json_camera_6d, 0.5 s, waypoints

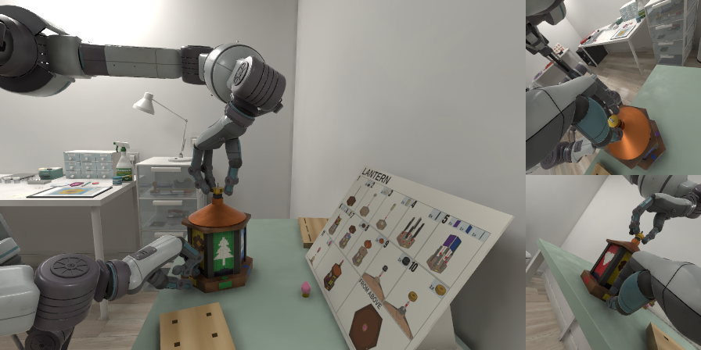R -163 226 631, 42 64 64, 49 -75 44, 0, tips 21 44 153, 24 72 155, 9 54 93. L -106 26 666, -1 98 18, 90 9 -42, 31, tips 22 -30 153, 34 -82 155, 8 -82 155. Base. Camera 371, 2 -98 -18
{"right": {"position": [-0.163, 0.226, 0.631], "rotation": [-0.762, -0.129, 0.635, 0.491, -0.754, 0.437], "gripper": 0.000, "thumb": [0.021, 0.044, 0.153], "index": [0.024, 0.072, 0.155], "middle": [0.009, 0.054, 0.093]}, "left": {"position": [-0.106, 0.026, 0.666], "rotation": [0.433, -0.157, 0.888, 0.901, 0.089, -0.424], "gripper": 0.031, "thumb": [0.022, -0.030, 0.153], "index": [0.034, -0.082, 0.155], "middle": [0.008, -0.082, 0.155]}, "base": [0.000, 0.000, 0.000]}

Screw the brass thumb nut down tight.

{"right": {"position": [-0.163, 0.230, 0.631], "rotation": [-0.761, -0.129, 0.635, 0.494, -0.750, 0.440], "gripper": 0.000, "thumb": [0.021, 0.044, 0.153], "index": [0.024, 0.068, 0.154], "middle": [0.009, 0.054, 0.093]}, "left": {"position": [-0.106, 0.027, 0.667], "rotation": [-0.260, -0.178, 0.949, 0.966, -0.039, 0.257], "gripper": 0.031, "thumb": [0.021, -0.032, 0.153], "index": [0.033, -0.083, 0.155], "middle": [0.008, -0.083, 0.155]}, "base": [0.000, 0.000, 0.000]}
